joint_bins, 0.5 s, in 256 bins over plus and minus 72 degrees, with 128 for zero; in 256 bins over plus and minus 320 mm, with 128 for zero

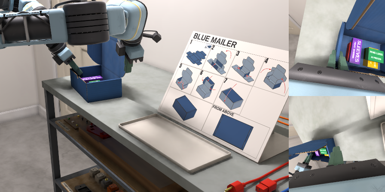R joints 121 49 -104 97 -69 61 -133, 541 -195 140, 12 43 -89, -6 -90 -44, 0. L joints 115 35 -112 125 46 -73 98, 477 118 59, 56 -4 -82, -7 -100 0, 9. Torso joints 458. Base. Camera -31 -1264 486, 48 81 -35, 86 -51 0

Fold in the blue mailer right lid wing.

128 118 126 127 132 120 134 1 128 128 128 128 128 128 128 0 128 128 128 128
